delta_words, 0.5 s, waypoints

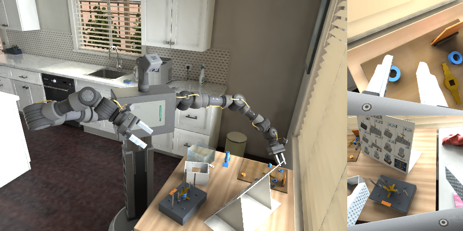R -94 526 899, 81 58 -11, -13 0 -99, 110. L 750 939 1330, 30 74 -60, -89 -1 -46, 36. Base. Camera 1016, 2 42 91, 100 -4 0

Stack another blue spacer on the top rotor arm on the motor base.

R right 0 L right 12 down 53 away 5 ccw 2
